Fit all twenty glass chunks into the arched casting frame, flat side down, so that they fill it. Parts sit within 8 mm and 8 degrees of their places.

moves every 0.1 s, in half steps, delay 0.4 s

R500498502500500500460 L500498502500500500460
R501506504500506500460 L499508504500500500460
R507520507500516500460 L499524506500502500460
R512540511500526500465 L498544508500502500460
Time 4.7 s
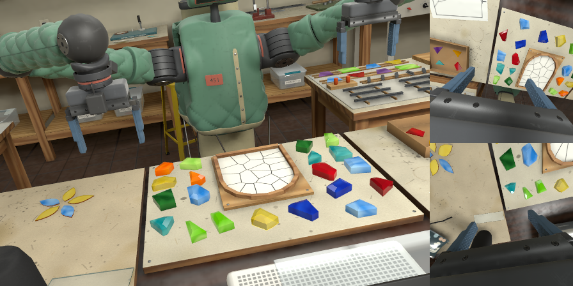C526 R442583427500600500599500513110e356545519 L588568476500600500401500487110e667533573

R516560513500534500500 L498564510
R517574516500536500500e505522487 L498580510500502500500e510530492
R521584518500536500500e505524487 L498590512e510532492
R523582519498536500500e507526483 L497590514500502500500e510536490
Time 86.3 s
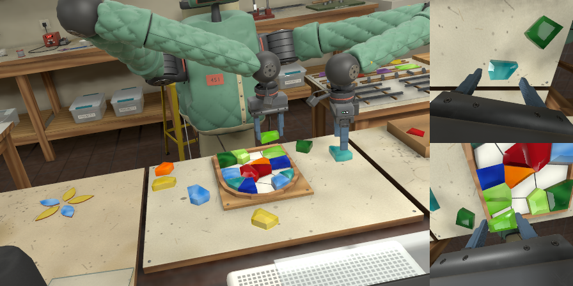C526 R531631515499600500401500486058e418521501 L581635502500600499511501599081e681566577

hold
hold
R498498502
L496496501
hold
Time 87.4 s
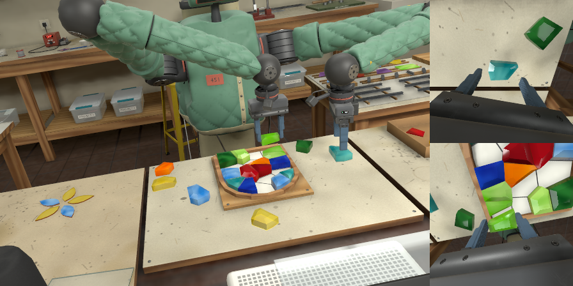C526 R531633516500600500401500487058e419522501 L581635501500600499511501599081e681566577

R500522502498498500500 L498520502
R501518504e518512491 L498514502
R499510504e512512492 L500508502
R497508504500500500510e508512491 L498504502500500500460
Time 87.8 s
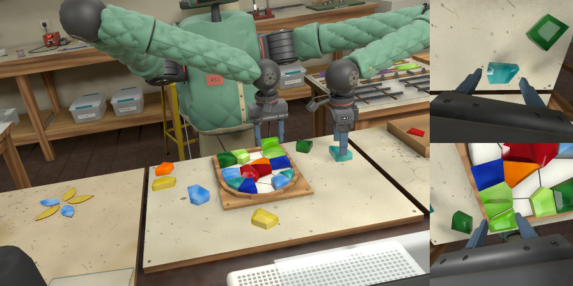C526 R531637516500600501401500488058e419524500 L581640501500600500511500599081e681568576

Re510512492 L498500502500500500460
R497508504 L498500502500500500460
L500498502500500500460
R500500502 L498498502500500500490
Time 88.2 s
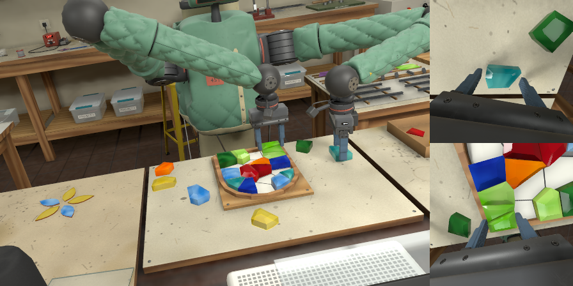C526 R531640516501600499401501487058e421525499 L580644502500600500511500599081e681570575

L498498502500500500490
L498498502500500500490
hold
hold
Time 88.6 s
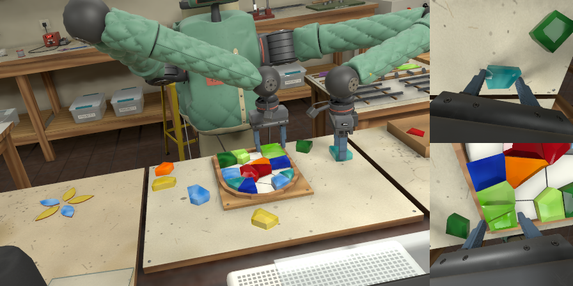C526 R531641516501600500401500487068e421526498 L580644502500600500511500599064e681570575

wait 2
R498476502502500500500 L498476502
R496456499 L498454498e495482497
R485454491500510500500 L491444482
R473464482500522500521 L485446462
R456478467500530500500 L474456438
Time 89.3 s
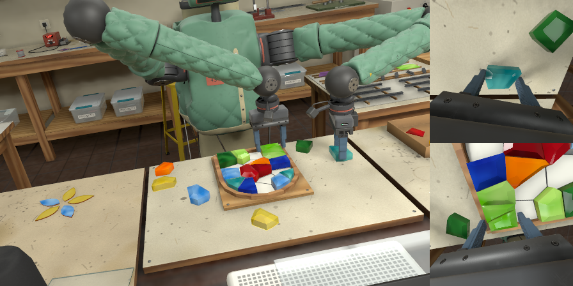C526 R531641516500600500401500487068e422525498 L580644502500600500511500599064e681570575

R442486452500536500500 L465464420e454478426
R434490444500538500500e438500516 L454472413498498498500e445476418
R430492443500538500500e437502518 L449480417e443482417
R428492443500538500500 L441486425498498500500e441490419
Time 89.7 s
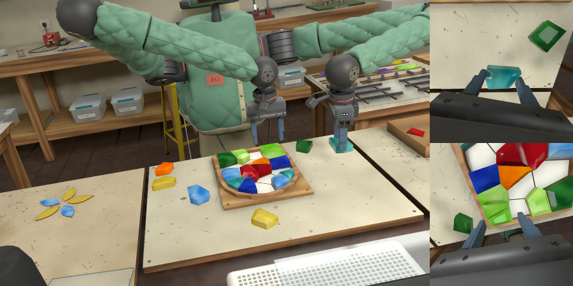C526 R528633514500600500400500494072e416522501 L579634497499600500511500599064e679565573

R426492441500538502500 L435490436e438494420
R428494443498538502500 L429494449e438498424
R428496443498538500500 L421496456e433496426
R426500440500538500500 L413498466500498500500e429498427
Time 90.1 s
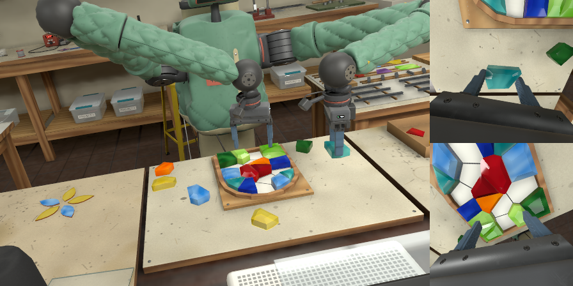C526 R515631502500600501402500522089e401521506 L570629479500600500510500600064e668560557

R428500441500536500500 L409498476e432500433
R430502441500536500500e438552502 L405500487e429500437
R430502443500536502500e439560498 L400502499498498502500e428502441
R435506448500536502500e451552500 L405504506e431502446
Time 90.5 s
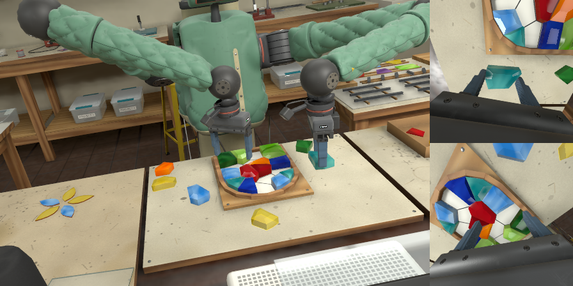C526 R500631489500600500413500549089e387522512 L555628467500600500509500600064e655558542

R446506455498534500500e458554498 L414504512e434504452
R462506468498526500500e471546494 L436504514e450506464
R475506481500520502500 L459506512500500500500
R491508492500510502500 L484508507
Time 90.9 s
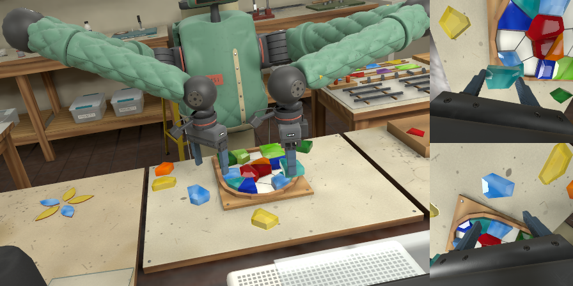C526 R484632476500600501429500571089e373529515 L535629463500600500508500600064e641556530

R500510500 L497510504
R502506502 L502506502
R502500502
hold
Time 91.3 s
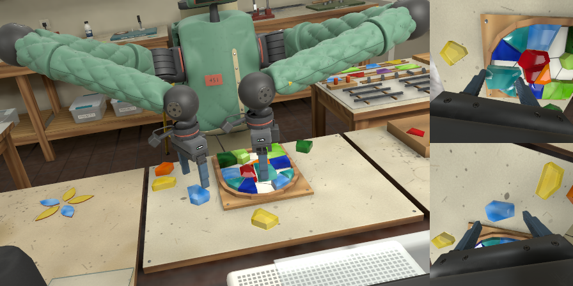C526 R474634468501600501446500584089e365536516 L520631465501600500507500600064e631555523

hold
hold
hold
R504496503 L504496503
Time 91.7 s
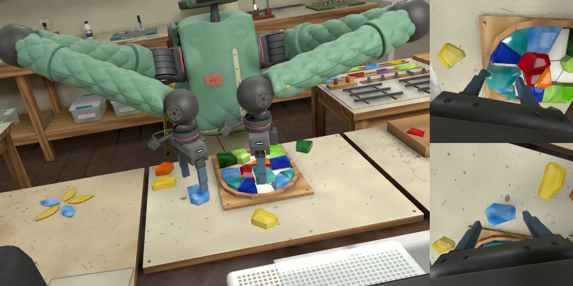C526 R474636468500600501446500584089e365537516 L519633465500600500507500600064e630556522

R505496503 L505496503
R505496503 L505496503
hold
hold
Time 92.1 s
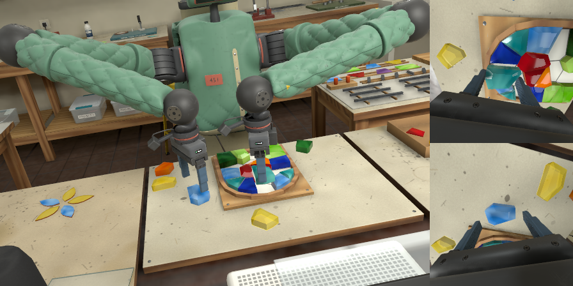C526 R474635468500600501446500584089e365537516 L519633465500600500507500600064e630556522

R502500502 L502498502
R502508502 L500508502500498500500
R499518504498502500500 L500518502
R500526502 L500524500500500502500
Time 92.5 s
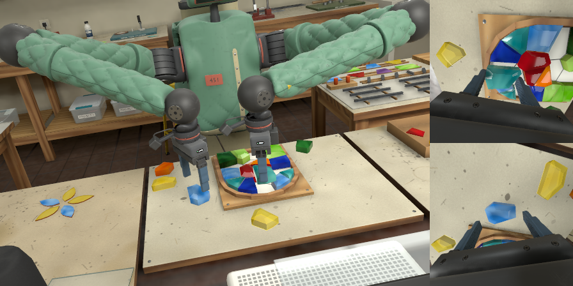C526 R475635468500600501446500584089e366537515 L520633465500600500507500600064e631556522

R502526502 L502524502
R502520502 L502520502
R502514502 L502516502e491512492
R500508502 L502510502
